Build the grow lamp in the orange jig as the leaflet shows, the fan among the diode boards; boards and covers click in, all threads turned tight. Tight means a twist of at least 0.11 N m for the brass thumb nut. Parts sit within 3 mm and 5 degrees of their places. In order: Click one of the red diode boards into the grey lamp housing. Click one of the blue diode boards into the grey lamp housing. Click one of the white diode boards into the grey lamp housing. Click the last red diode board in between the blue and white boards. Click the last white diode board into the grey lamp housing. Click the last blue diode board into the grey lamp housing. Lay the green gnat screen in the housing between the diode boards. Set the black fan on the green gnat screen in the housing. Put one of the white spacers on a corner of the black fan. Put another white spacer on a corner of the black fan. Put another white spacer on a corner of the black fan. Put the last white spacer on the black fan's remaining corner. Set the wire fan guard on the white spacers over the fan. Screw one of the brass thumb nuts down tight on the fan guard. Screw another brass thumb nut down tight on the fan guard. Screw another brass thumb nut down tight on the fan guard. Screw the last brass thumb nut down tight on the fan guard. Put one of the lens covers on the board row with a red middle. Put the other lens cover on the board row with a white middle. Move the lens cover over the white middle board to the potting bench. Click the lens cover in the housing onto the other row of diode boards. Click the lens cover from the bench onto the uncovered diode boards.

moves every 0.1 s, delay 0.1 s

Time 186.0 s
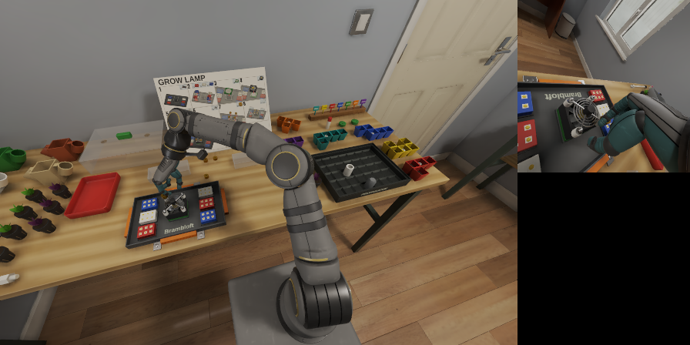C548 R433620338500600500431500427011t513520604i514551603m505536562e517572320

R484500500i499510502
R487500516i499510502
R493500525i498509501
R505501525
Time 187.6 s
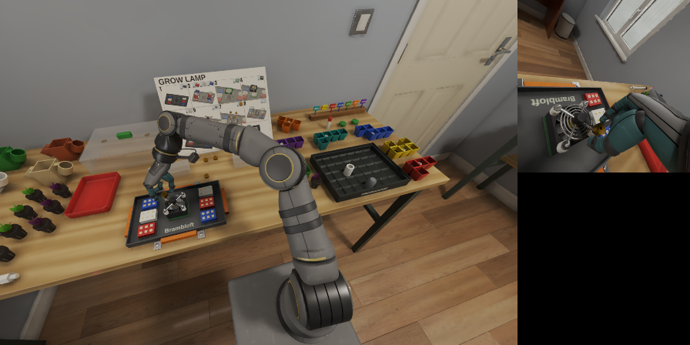C548 R429620337500600499432499427018t513520604i512564606m505536562e514574321

R501499500500501500500t500504500i500492499
R499501500500505500500t500505500
R498502500500509500500i500494500
R498503500500510500500t500504500i500495500
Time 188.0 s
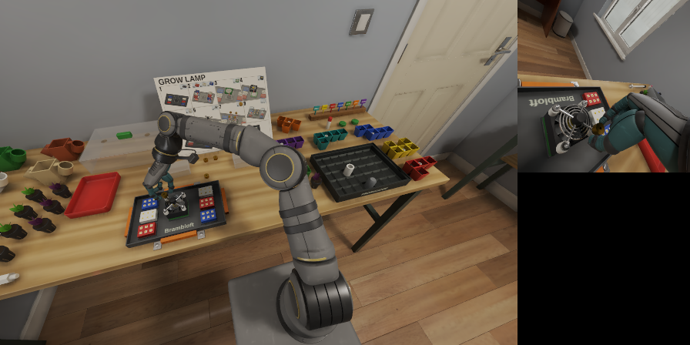C548 R428620337500600500428500431010t513524604i512557605m505536562e514574320

R498502500500508500500t500503500i501495500
Rt500503500i501494500
Rt500499500i501494500
Ri500494500
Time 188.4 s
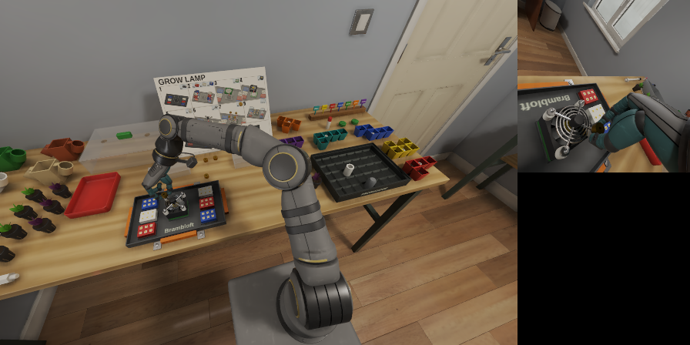C548 R428621337500600500423500436006t513525605i513552606m505536562e515572320

Rt500508497i501492497
Rt502524491i504479490m500500498
Rt504536482i507469480m500500497
Rt505537479i508467478
R501499501500501500500m500500497
R501499500500504500500m500500497
